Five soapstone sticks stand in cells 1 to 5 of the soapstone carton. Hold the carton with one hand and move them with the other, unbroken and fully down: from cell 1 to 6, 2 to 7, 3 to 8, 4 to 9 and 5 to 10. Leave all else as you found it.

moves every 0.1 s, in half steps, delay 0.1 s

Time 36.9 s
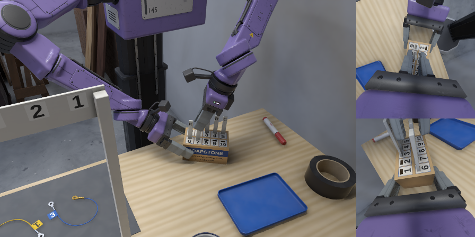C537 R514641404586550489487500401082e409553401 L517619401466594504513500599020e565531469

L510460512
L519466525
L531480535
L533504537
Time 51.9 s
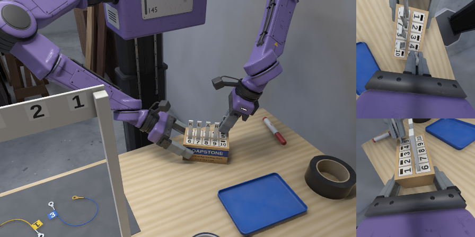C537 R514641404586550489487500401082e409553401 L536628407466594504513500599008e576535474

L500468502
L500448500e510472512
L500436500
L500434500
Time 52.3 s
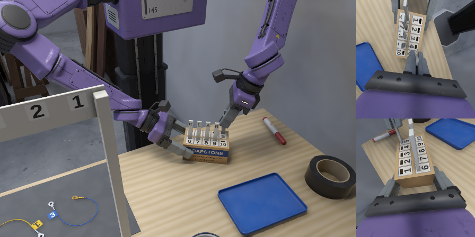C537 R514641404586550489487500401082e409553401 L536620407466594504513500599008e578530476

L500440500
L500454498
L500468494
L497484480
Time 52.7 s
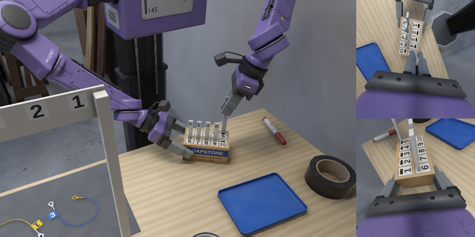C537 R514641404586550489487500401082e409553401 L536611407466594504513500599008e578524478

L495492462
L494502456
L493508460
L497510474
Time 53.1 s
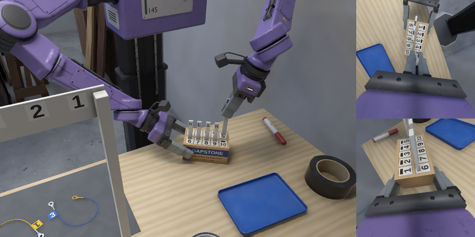C537 R514641404586550489487500401082e409553401 L535611399466594505513499599008e573528473

L498510488
hold
L500504500
hold
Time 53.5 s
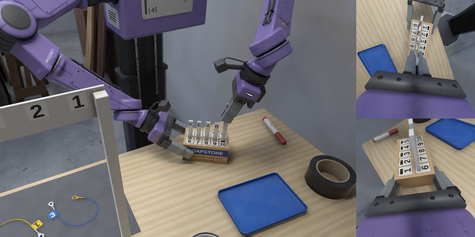C537 R514641404586550489487500401082e409553401 L535612398466594504513500599008e571530472

L500502502
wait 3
L502500500
L502502500
L502506500
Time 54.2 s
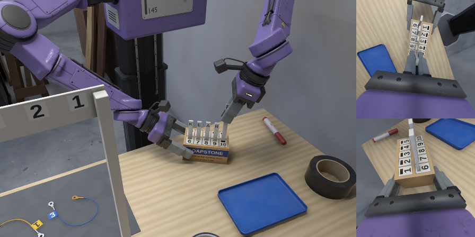C537 R514641404586550489487500401082e409553401 L535612399466594504513500599008e571530472

L500510500
L500510500
hold
hold
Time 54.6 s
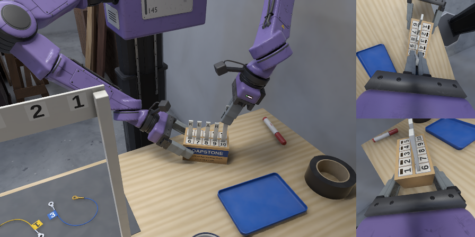C537 R514641404586550489487500401082e409553401 L535614399466594505513500599008e571531472

hold
L500510502
L500524502e502516498
L500540500e500528496
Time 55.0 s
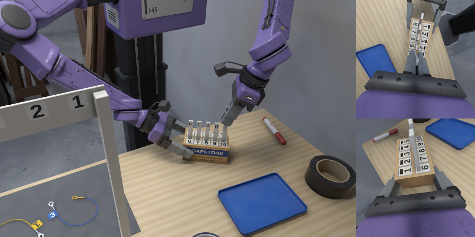C537 R514641404586550489487500401082e409553401 L535616399466594504513500599008e571532472

L500550500e498532496
L500552500e494532494
L500550500e494530496
L500538500e496524498
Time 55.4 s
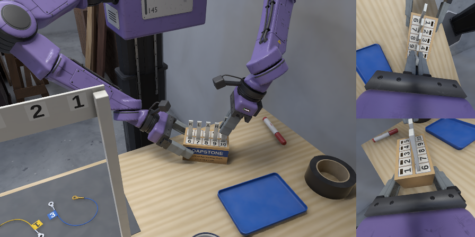C537 R514641404586550489487500401082e409553401 L535626399466594505513500599008e570538470

L500524500
hold
hold
hold
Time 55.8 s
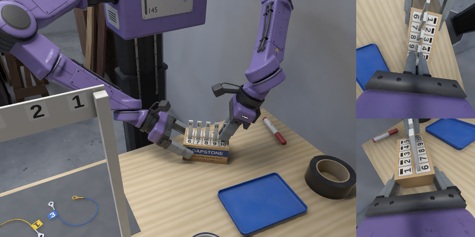C537 R514641404586550489487500401082e409553401 L535628399466594504513500599008e570540470

L500500500500500500512
hold
hold
hold
L500496500
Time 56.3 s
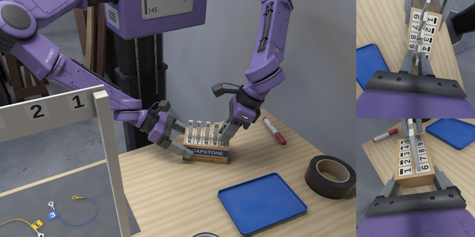C537 R514641404586550489487500401082e409553401 L535628399466594504513500599020e570540470

L500480500
L500460500
L500436500
L500420502
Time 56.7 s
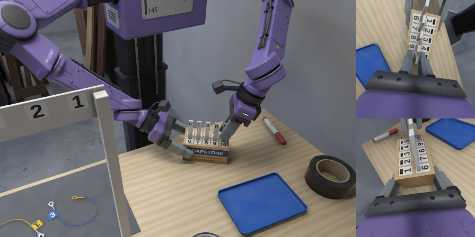C537 R514641404586550489487500401082e409553401 L535624399466594504513500599020e571536471

L502412504
R498500500500502500500 L506414510500500500530e517448521
R492500494500508500500 L513422526e529446531
R487500486500518500500 L522432545e541446541
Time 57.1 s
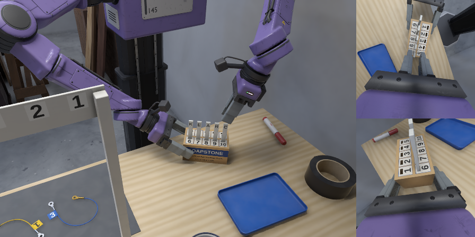C537 R514641404586550488487500401082e409553401 L535608400467594504513501599044e574525475

R477500475500530500500 L530442559e546446552
R467500469500538500500 L532452563e546452556
R461500465500542500500 L528464555e538464549
R461500463500544500500 L520476543
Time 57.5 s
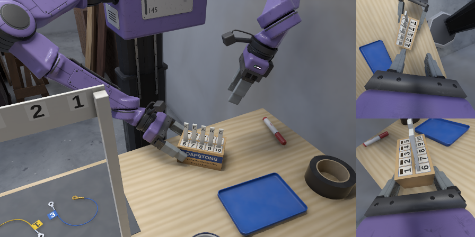C537 R509641399582550472468500405082e408552402 L541597410467594503513501599050e582516485

R461502463500544500500 L511488524
R459500464500544500500
R459500465500544500500
R459500466500542500500
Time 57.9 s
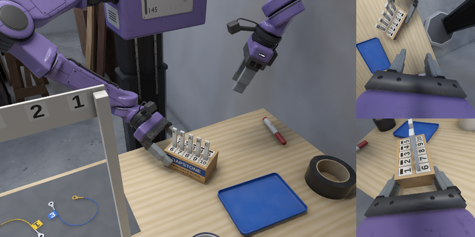C537 R501641391569550448440500420082e407553402 L543595414466594504513500599050e584514488

R469500473500534500500
R479500483502524500500
R490500492
R496500496500506500500
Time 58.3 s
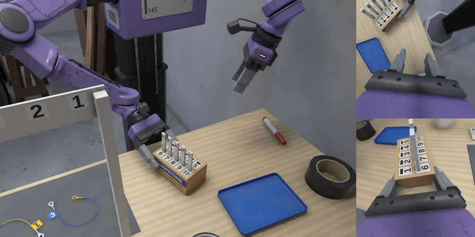C537 R496641387559550437427500432082e407554402 L543595414466594504513500599050e584514487

hold
R500500500
hold
R500500502500500500512
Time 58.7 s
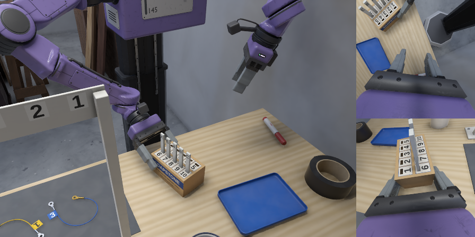C537 R496641387558550436426500433082e408555402 L542595414466594504513500599050e584514487

hold
hold
hold
hold
R492492510
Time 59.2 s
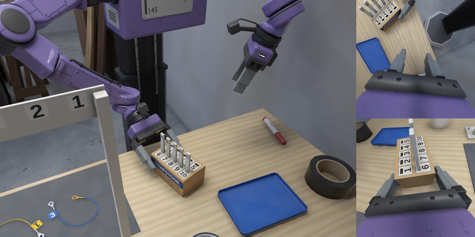C537 R496641387558550436426500433094e408555402 L542595414466594504513500599050e584514487

R481484519
R471476533
R463472539
R458468545
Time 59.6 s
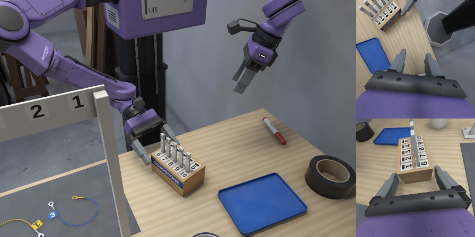C537 R491637393558550436426500432094e402553405 L542595414466594504513500599050e584514487

R460468543
R469474535
R477482525
R487490514
